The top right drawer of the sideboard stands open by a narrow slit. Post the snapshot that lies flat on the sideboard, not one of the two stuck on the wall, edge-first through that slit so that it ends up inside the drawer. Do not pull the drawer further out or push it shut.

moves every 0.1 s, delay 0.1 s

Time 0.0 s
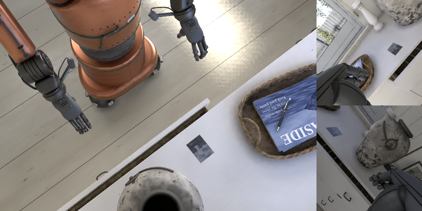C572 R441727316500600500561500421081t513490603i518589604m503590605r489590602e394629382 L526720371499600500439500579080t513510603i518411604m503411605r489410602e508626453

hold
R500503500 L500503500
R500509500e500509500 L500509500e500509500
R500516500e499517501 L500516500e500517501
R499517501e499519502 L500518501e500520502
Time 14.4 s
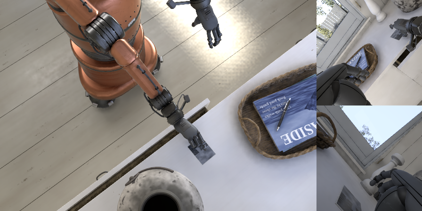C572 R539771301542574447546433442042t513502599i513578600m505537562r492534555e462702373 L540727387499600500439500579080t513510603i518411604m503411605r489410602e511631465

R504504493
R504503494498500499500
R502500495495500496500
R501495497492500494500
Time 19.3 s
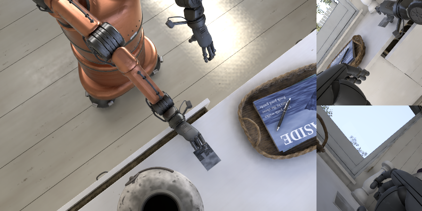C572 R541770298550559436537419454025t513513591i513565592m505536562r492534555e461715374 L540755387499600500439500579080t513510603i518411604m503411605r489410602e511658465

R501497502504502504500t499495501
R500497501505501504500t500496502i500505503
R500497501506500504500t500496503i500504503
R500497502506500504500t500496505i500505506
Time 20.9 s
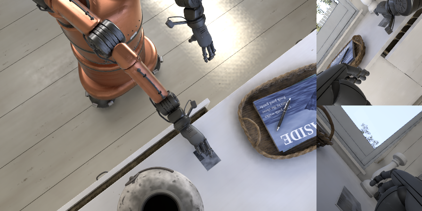C572 R544771296541574446545433441043t512502599i512577601m505536562r492534555e462714375 L540754387499600500439500579080t513510603i518411604m503411605r489410602e511658465

R503502494497500498500t501499501
R501498497494500495500
R501492498492500493500t501503500
R502486498491500493500
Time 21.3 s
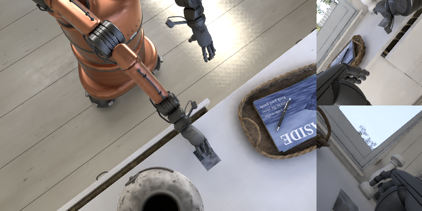C572 R544769295543570443543429444048t513496600i512577601m505536562r492534555e462715375 L540755387499600500439500579080t513510603i518411604m503411605r489410602e511658465

R504485496491500493500t500507500
R505489494492500494500t500510500
Rt501512500
Rt501511499
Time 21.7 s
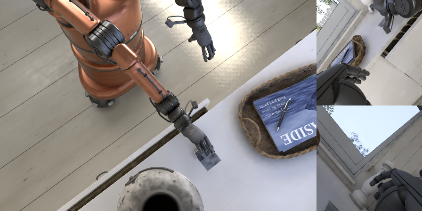C572 R545763294548561437537421451046t512499600i512577601m505536562r492534555e462715375 L540754387499600500439500579080t513510603i518411604m503411605r489410602e511658465

hold
hold
R500503500497500498500t500497498i500498497
R500504500496500497500t500499500i500495500
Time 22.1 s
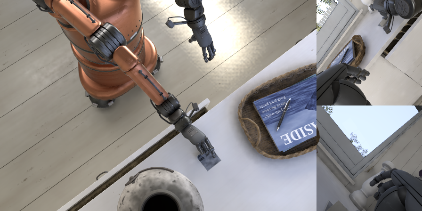C572 R546764293548560436536420452036t512508599i512577601m505536562r492534555e462717374 L540755387499600500439500579080t513510603i518411604m503411605r489410602e511658465

R499506501496500497500t501511499i501483499m500500498r500500498
R499507501497500497500t502516498i502478497m500500497
R500507500497500498500t503523494i504472491r500500497
R501504499497500498500t502519494i503480492m500500497
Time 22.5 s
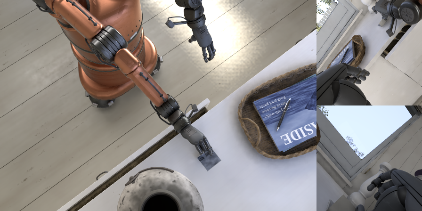C572 R546767293551555433533416457014t513520597i514558598m505536560r492534553e463721374 L540755387499600500439500579080t513510603i518411604m503411605r489410602e511658465

R501503500t500488496i499512496m500500503r500500502
R500504500t497476497i497521499m500500503r500500503
Rt497472496i497520499m500500502
Rt497480495m500500501
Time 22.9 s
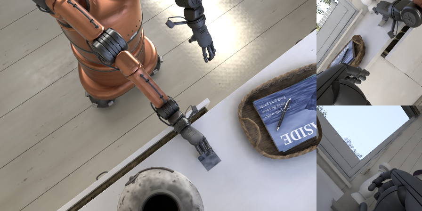C572 R546768293552552432532415459020t513517591i514563593m505536562r492534555e463724374 L540755387499600500439500579080t513510603i518411604m503411605r489410602e511658465

Rt500487495
R500499500t502500498
Rt503506499
Rt502508499
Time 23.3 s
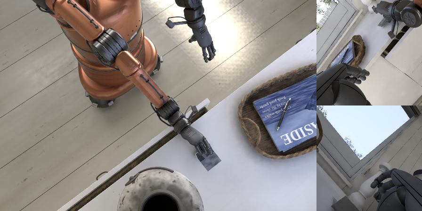C572 R546768293551552432532415458035t511504591i513568592m505536562r492534555e463725374 L540755387499600500439500579080t513510603i518411604m503411605r489410602e511658465

Rt501505499
hold
R500499501t501501500
Rt501501500
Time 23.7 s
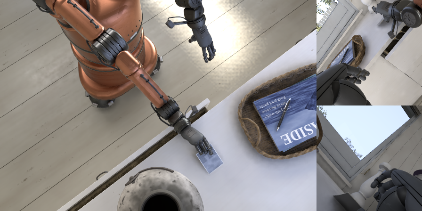C572 R546768293551552432532415458028t513511590i513568592m505536562r492534555e463725374 L540755387499600500439500579080t513510603i518411604m503411605r489410602e511658465

hold
hold
hold
hold
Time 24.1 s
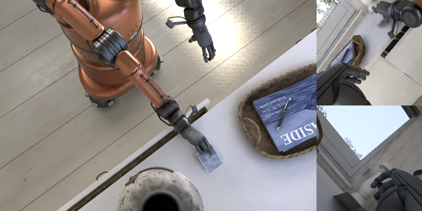C572 R546768293551552432532415458028t513512590i513568592m505536562r492534555e463724374 L540755387499600500439500579080t513510603i518411604m503411605r489410602e511658465

Ri501495500
hold
Ri501495500
Ri500495500
Ri500495500
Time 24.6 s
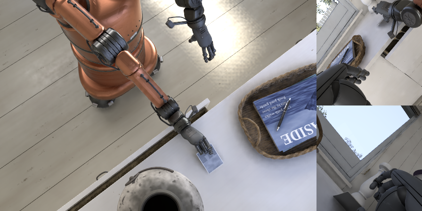C572 R546768293551552432532415458025t513512590i514563592m505536562r492534555e463724374 L540755387499600500439500579080t513510603i518411604m503411605r489410602e511658465

Ri500495500
Ri501495500
Ri501495500
Ri501495500
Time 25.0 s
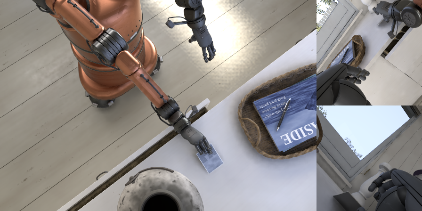C572 R546768293551552432532415458022t513512590i514557592m505536562r492534555e463724374 L540755387499600500439500579080t513510603i518411604m503411605r489410602e511658465

Ri500495500
Ri500495500
Ri500495500
Ri501495500
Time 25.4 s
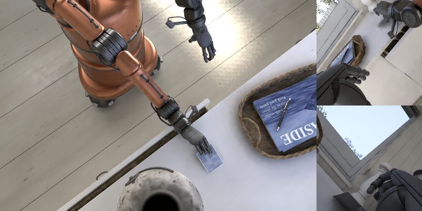C572 R546768293551552432532415458019t513512590i515551592m505536562r492534555e463724374 L540755387499600500439500579080t513510603i518411604m503411605r489410602e511658465

Ri501495500
Ri501495500
Rt500501500i500499499
Rt500503500i500499498m500500499r500500499
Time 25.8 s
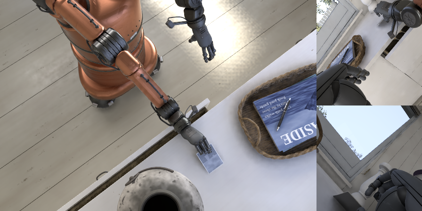C572 R546768293551552432532415458016t513512590i516545592m505536562r492534555e463724374 L540755387499600500439500579080t513510603i518411604m503411605r489410602e511658465

Rt500506499i500497497m500500497r500500497
Rt500506499i501496497
Rt500505499i501495498m500500497
Rt501505499i501496499m500500497r500500498
